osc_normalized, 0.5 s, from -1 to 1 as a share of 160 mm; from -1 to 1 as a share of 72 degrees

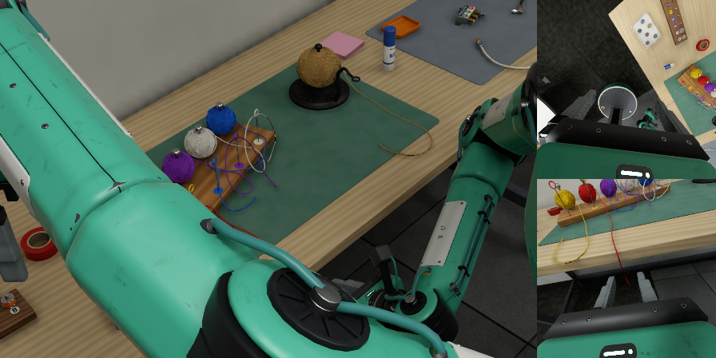R 363 -345 762, 63 -64 -44, -71 -70 -1, 40. L 649 -17 1259, 0 0 -100, 0 -100 0, 110. Camera 395 514 1763, 4 -75 -66, -100 -1 -5

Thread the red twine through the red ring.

[-0.012, 0.049, -0.080, -0.185, -0.185, 0.001, 0.27, 0.000, 0.001, 0.000, 0.000, 0.000, 0.000, -1.00]
